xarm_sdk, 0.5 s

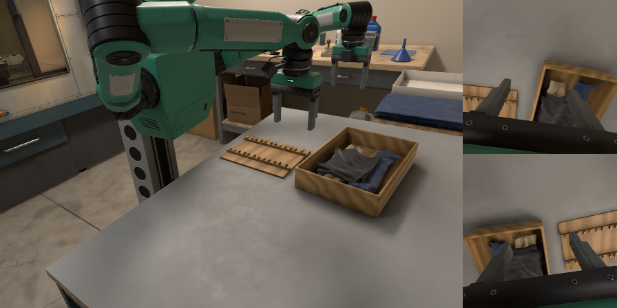R 569 -157 219, 0 -1 -100, -98 19 0, 84. L 633 211 221, 1 0 -100, 98 -19 1, 84. Base. Camera 784 -839 514, -45 76 -48, 88 48 -6
right.set_servo_cartesian([568.6, -157.4, 219.1, 179.9, -0.6, -101.2])
right.set_gripper_position(652)
left.set_servo_cartesian([633.3, 210.6, 220.9, 179.2, 0.0, 79.1])
left.set_gripper_position(650)
base.move(0.0, 0.0, 0.0)

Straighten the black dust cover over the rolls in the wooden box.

right.set_servo_cartesian([497.5, -209.1, 253.1, 179.3, -0.8, -101.2])
right.set_gripper_position(797)
left.set_servo_cartesian([573.8, 277.5, 254.7, 179.5, -0.2, 79.1])
left.set_gripper_position(794)
base.move(0.0, 0.1, 0.0)
